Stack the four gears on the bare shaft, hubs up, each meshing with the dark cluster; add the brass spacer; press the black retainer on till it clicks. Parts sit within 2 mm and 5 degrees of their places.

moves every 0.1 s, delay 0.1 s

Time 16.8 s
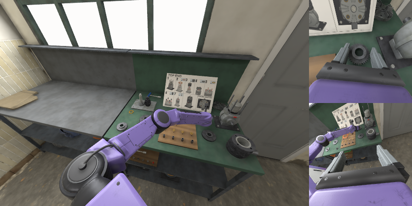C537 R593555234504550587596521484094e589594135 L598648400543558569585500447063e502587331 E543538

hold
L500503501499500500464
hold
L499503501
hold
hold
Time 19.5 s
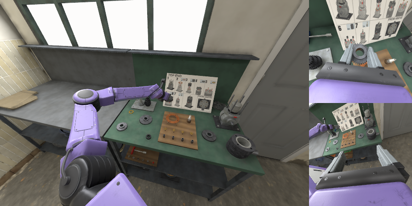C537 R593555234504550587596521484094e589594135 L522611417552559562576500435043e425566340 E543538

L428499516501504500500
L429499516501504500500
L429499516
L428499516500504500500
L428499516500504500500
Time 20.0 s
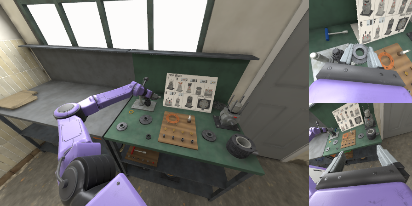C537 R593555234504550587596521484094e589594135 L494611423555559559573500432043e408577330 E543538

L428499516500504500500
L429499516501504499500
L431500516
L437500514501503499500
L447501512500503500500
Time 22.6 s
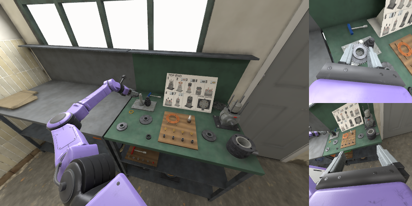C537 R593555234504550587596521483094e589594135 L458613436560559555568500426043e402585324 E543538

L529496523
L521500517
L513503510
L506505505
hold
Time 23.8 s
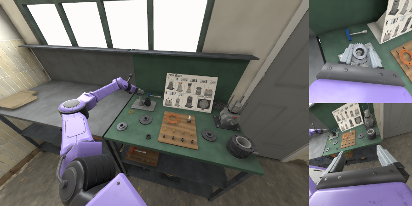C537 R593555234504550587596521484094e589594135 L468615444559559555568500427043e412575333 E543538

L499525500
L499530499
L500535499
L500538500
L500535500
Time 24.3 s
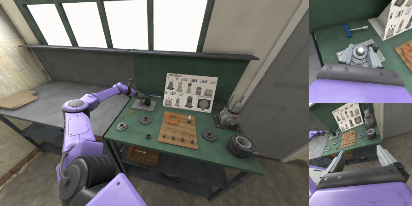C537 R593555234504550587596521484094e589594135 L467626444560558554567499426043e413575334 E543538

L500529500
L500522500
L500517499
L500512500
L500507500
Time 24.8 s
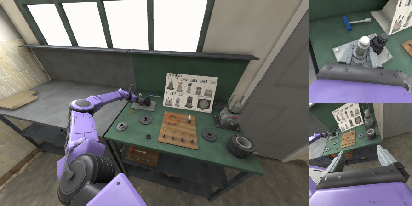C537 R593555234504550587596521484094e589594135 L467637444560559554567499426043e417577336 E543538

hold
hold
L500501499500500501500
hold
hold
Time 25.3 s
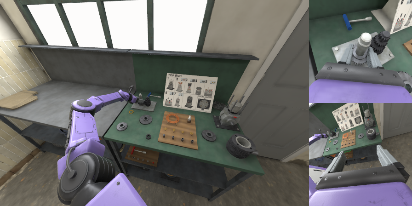C537 R593555234504550587596521484094e589594135 L467639444560558555568500426043e417578337 E543538

hold
hold
L501501500499500500510
L501501500499500500509
hold
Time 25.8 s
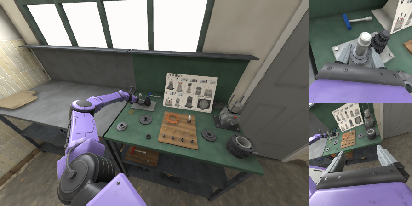C537 R593555234504550587596521484094e589594135 L467639444560558555568500426053e417578337 E543538

hold
L496498497
L489492491
L480484481
L471477467500501500500
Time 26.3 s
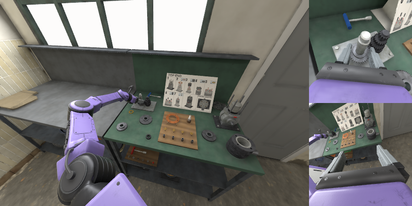C537 R593555234504550587596521484094e589594135 L465638442560559555568500426052e415577336 E543538

L467478453500501500503
L466484442499500501500e448538439
L467492435e454532434
L468497430498499502500
L470499427498500502504
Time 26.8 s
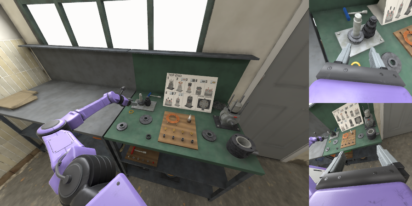C537 R593555234504550587596521484094e589594135 L454632423559560554568499426055e397588316 E543538

L472500426498500503500
L473502426
L474503426498500502500
L476506431498500502503
L480510440e495498439
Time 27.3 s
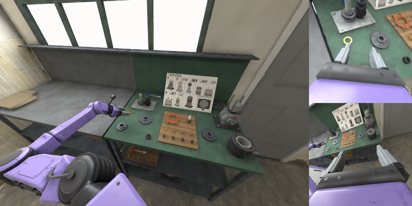C537 R593555234504550587596521484094e589594135 L443632394557562554568500427062e386594288 E543538

L485515455e499498455
L491519473e501501474
L496518488
L498513496499501500500
L499507499
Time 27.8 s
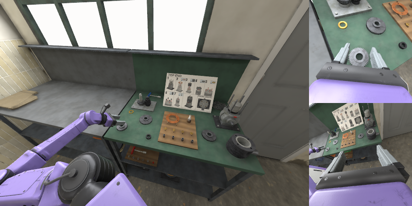C537 R593555234504550587596521484094e589594135 L438638380556563553568500427062e385594270 E543538

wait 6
L500500500
hold
hold
L501506498
L502512496e499496499
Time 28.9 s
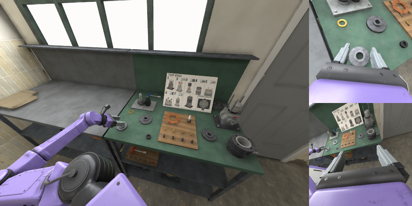C537 R593555234504550587596521484094e589594135 L438639380557564552568500427062e385595271 E543538

L502518495e498492500
L501519495e497487503
L501518497e497488503
L500515498e498491504
L500510499500500501500e499495504
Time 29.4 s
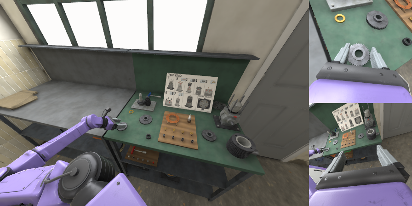C537 R593554234504550587596521484094e589594135 L438645378557564552568500427062e384592271 E543538

hold
hold
L500502500
L500502500500500500465
hold
hold
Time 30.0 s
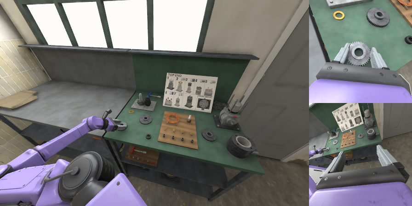C537 R593554234504550587596521484094e589594135 L439647378556564552568500426062e384590272 E543538

hold
L499502501
hold
hold
hold
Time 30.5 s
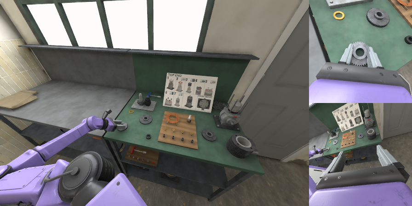C537 R593554234504550587596521484094e589594136 L438647378557564552568500426043e384591272 E543538

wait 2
L500492501
L501481504
L507469517500497500500
L514461531500494500500
L521460546500490500500
L525461556500488500500
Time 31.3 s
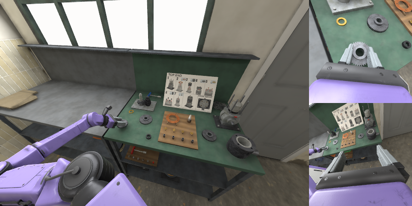C537 R593554234504550587596521484094e590594135 L440640382555564553569500428043e384588275 E543538

L527464561501487500500e507482558
L528464562501487500500e512482561
L528464562501487499500
L528464562501487499500
L528464563501487499500
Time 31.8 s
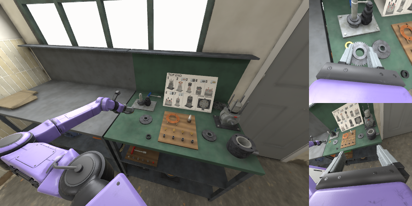C537 R593554234504550587596521483094e589594135 L450627405545565561580500440043e386581297 E543537

L527465563501486500500
L527467563501486500500
L527471562501486500500
L525479557501487500500
L522487550501489500500
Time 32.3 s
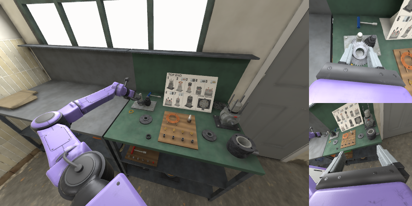C537 R593554234504550587596521483094e589594135 L461614429534565568589500455043e398579320 E543538

L515497536501492500500
L509504523
L504505511
L501503504
hold
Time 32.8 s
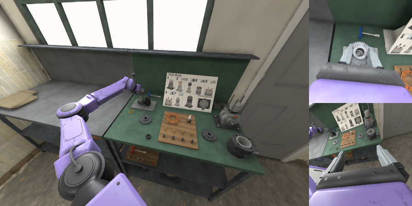C537 R593554234504550587596521483094e589594135 L467613444527565571594500465043e410578332 E543538

L499499499501500500500
hold
L499499499
hold
hold
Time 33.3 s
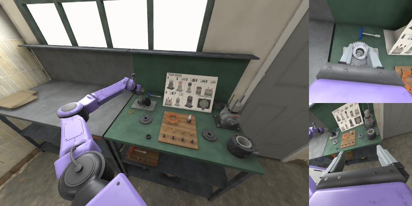C537 R593554234504550587596521484094e589594135 L467614444527564572594500465043e410578332 E543538

L499504500500501500500
L498509500500502500500
L498516500
L499520500
L499527499
L500532499
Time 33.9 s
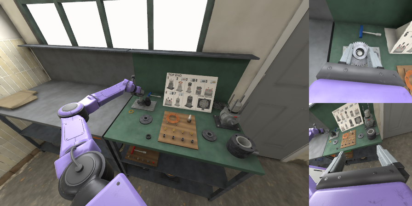C537 R593554234504550587596521484094e589594135 L466618444528564571593500463043e410578332 E543538

L500534499
L499530499
L500525499
L500519499
L500513500
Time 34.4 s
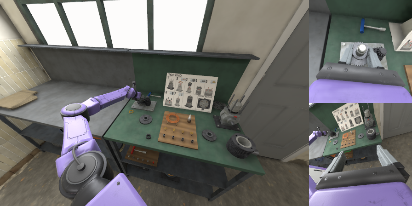C537 R593554234504550587596521484094e589594135 L466630444529564571593500463043e411580332 E543538

hold
hold
L499501499
hold
hold
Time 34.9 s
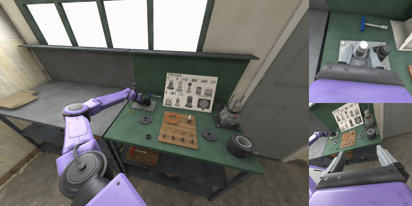C537 R593554234504550587596521484094e589594135 L466634445528564571593500463043e412580333 E543538

hold
L500501500500500501510
L500501500500500500509
hold
hold
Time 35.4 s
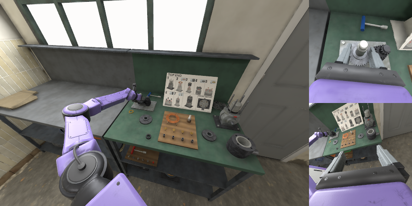C537 R593554234504550587596521484094e589594135 L466634444528564572593500463052e412580333 E543538

L498498496
L495493489
L493486477
L495477463
L506476454500502500500
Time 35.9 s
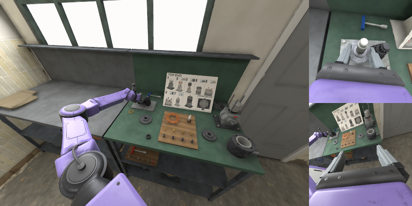C537 R593554234504550587596521484094e589594135 L465632441528564571593500463052e409580331 E543538

L526482451500504500500
L545491454500506500503
L558498458500506500500
L563502461500507500500
L565503463501507499500
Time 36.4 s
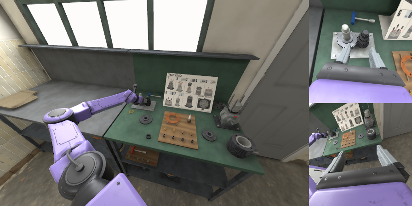C537 R593554234504550587596521484094e589594135 L475626424532564570591500459055e402579324 E543538

L566503463501507499500
L566503463501506499500
L566504463500506499500
L566504463500507500500
L565504463500507499503
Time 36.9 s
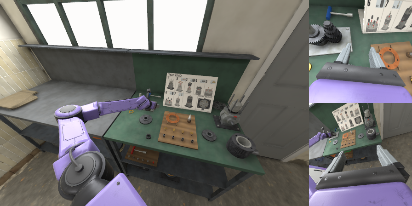C537 R593554234504550587596521483094e589594135 L501627410538563568587500451055e408579330 E543538

Re500501500 L565504462501507500500e534504523
L565504462501507499500
L565504462501506499500
L565503463501506499500
L565503463501506499500
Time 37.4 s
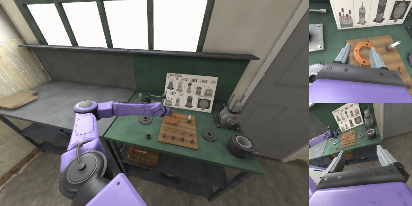C537 R593554234504550587596521484094e589594135 L526629395544562565582500443058e422580340 E543538

L565503463501507500500
L565503462501507500500e553507514
L565503462501507500503e554508511
L565504462500507499500e557507508
L565504462500506499500e558505505
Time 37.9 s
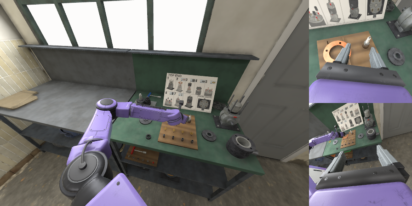C537 R593555234504550587596521483094e589594135 L552631381550561561577501436058e442583346 E543538

L565504463500506499500e560506501
L564503463501506499500
L563504463501507499500
L558506466501506499500
L549511471501505499500
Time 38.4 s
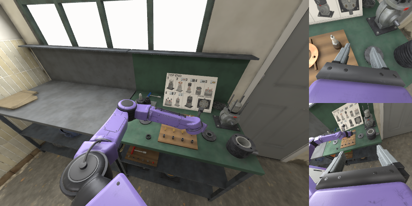C537 R593555234504550587596521483094e589594135 L577633367556560557572500430061e465585347 E543538

L536515479500504499500
L520518488
L508516495
L502511499
hold
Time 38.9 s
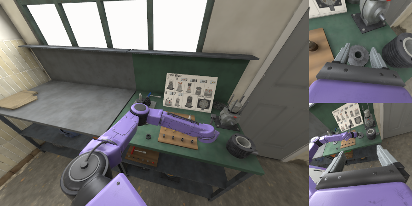C537 R593555234504550587596521483094e589594135 L591638358559560555568500427061e478588344 E543538

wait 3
L499500500
hold
L500501500
L501506501
L501512502501500501500
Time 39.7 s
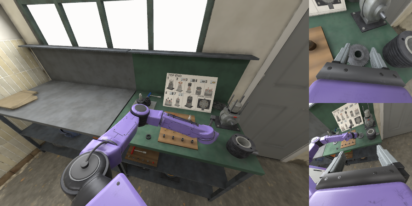C537 R593555234504550587596521484094e589594135 L592639358559559554568500427061e478589343 E543538

L501517502
L501519501
L501517501
L501515500
L500510500
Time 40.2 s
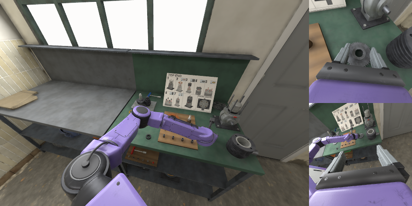C537 R593555234504550587596521484094e589594135 L592645359559560555568501427061e480592343 E543538

L500506500
hold
hold
hold
L500503501500500500466
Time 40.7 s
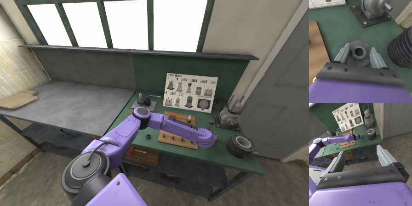C537 R593555234504550587596521484094e589594135 L592647359559559555568500426061e480593342 E543538

hold
hold
hold
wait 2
L499493500
L497482502
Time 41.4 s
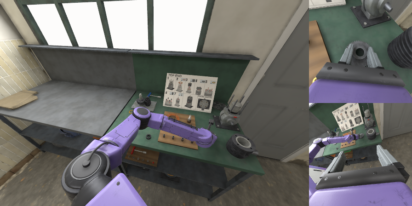C537 R593555234504550587596521484094e589594135 L592647359559559555568500427043e480593342 E543538

L488468508500499501500
L476456517500497500500
L462452524500496500500
L454453530500495499500e453479513
L450454534500495499500
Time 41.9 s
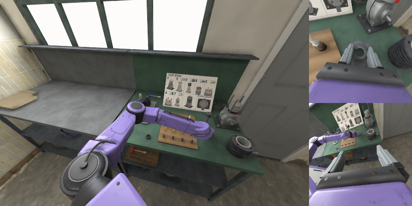C537 R593555234504550587596521484094e589594135 L584635364557560556570501428043e473587345 E543538

L449456535501494499500
L448457536501494500500
L447459536501494500500
L445463537500494500500
L443467538500494499500
